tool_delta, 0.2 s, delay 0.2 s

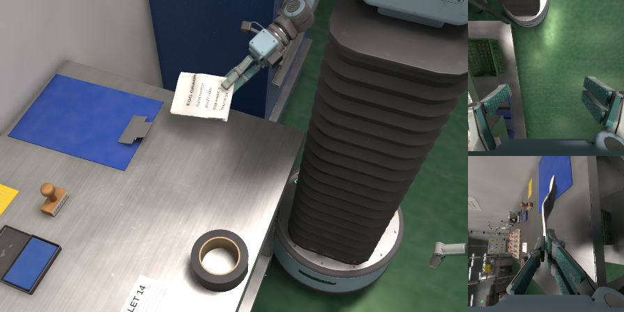R -10 830 808, -72 44 -54, 18 87 46, 2. L 390 744 290, 0 100 0, 93 0 -37, 120. Camera 938, 0 81 58, 100 0 0

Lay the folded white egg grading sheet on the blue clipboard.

R540468547500502499498 L500500500
